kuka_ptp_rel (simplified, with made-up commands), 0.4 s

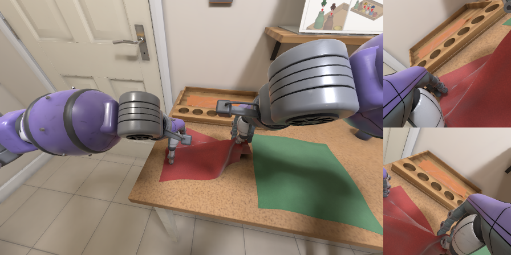R joints 148 41 -101 133 -113 84 -85, 470 -78 100, 0 0 -100, 100 -2 0, 0, tips 16 46 121, 26 55 125, 4 56 124, -12 51 122. L joints 111 48 -77 133 47 -88 74, 484 96 25, 0 0 -100, -99 13 0, 91, tips 15 6 125, 21 -100 126, 4 -101 126, -12 -101 122. Torso joints 253. Base. Head 8 42. Camera 213 12 361, 74 10 -67, 14 -99 0

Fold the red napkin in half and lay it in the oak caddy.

R: GRIP(0.2)
L: PTP_REL {A1 0.01, A2 0.03, A3 0.05, A4 -0.54, A5 0.23, A6 0.82, A7 -1.10}
L: GRIP(74.4)
L: SET_thumb({thumb_x 0.1, thumb_y -7.0, thumb_z -0.2})
L: SET_index({index_x 0.2, index_y 8.8, index_z 0.4})
L: SET_middle({middle_x 0.0, middle_y 13.8, middle_z 0.0})
L: SET_ring({ring_x 0.1, ring_y 8.0, ring_z -0.1})
